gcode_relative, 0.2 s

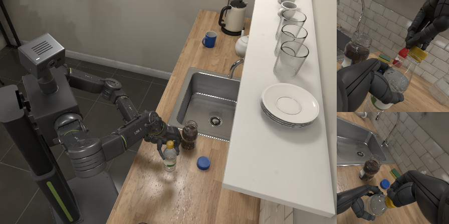R 430 -350 215, 1 0 -100, 97 -25 1, 0, tips 21 42 97, 18 46 103, 4 54 103, -11 51 101, -23 54 92. L 426 -361 121, -9 -94 -34, -99 10 -1, 53, tips 11 -8 104, 18 -74 107, 4 -74 106, -10 -75 102, -21 -73 92. Camera 60 -933 1184, 34 57 -75, 88 -48 4

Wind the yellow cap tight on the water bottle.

T1 G91 G1 X-0.4 Y0.2 Z0.5
T1 M100 (thumb) -4.4 0.4 1.1
T1 M100 (index) -0.2 -5.2 -2.0
T1 M100 (middle) 0.1 -1.9 -0.2
T1 M100 (ring) -0.5 2.3 1.5
T1 M100 (little) 0.0 -2.4 0.0
T2 G91 G1 X0.1 Y0.1 Z0.0 A0.0 B0.0 C0.0 S38.2
T2 M100 (little) -0.9 0.4 -0.1
